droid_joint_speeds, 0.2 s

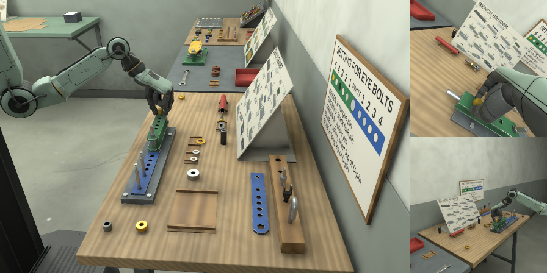R joints -27 0 117 -14 -85 23, 517 189 99, -3 2 -100, 100 2 -3, 8, tips 20 36 148, 22 71 149, 8 55 76, -13 51 67. Torso joints 760. Base. Camera 793 -877 626, -9 86 -50, 99 10 -1

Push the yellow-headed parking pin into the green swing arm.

[0.00, 0.00, 0.00, 0.00, 0.00, 0.00, 0.87, 0.002, -0.028, 0.000, -0.003, 0.044, 0.001, 0.000, -0.006, 0.012, 0.000, -0.003, 0.014, 0.000, 0.000, 0.000, 0.00]
